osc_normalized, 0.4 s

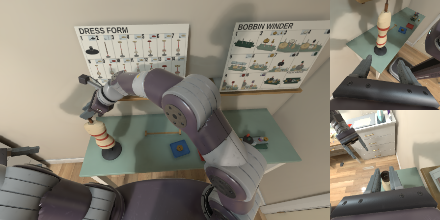R 374 294 363, -3 79 -61, 100 3 -1, 26. L 232 471 276, 42 -67 -61, -85 -53 0, 71. Base. Camera 17 0 801, 63 -3 -77, -4 -100 0

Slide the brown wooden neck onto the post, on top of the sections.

[0.003, -0.001, -0.014, 0.000, 0.000, 0.000, 0.53, 0.000, 0.000, 0.000, 0.000, 0.000, 0.000, -0.52, 0.000, 0.000, 0.000]
